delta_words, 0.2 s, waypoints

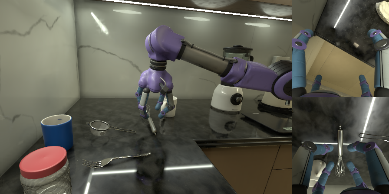R 38 215 566, -3 98 20, -82 -14 56, 64, tips 0 -42 179, 42 0 179, 0 42 179, -42 0 179. L -95 71 -149, 0 100 0, 8 0 100, 195, tips 0 110 179, 110 0 179, 0 -110 179, -110 0 179. Camera 1083, 1 27 96, 100 -5 0

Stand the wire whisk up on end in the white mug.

R down 26 away 4 tipaway 0 open 1t500499500i500500500m500500500r500500500 L right 0
